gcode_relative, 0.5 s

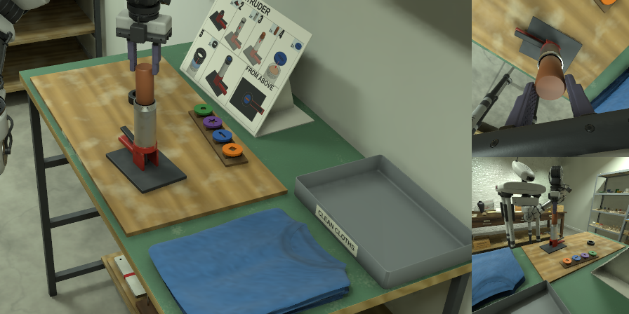R 624 40 284, 0 0 -100, 74 -68 0, 40. Base. Camera 16 -1395 1087, 43 72 -55, 88 -48 5

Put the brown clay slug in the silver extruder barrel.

G91 G1 X-0.2 Y0.0 Z-47.3 A0.0 B0.0 C0.0 S30.4
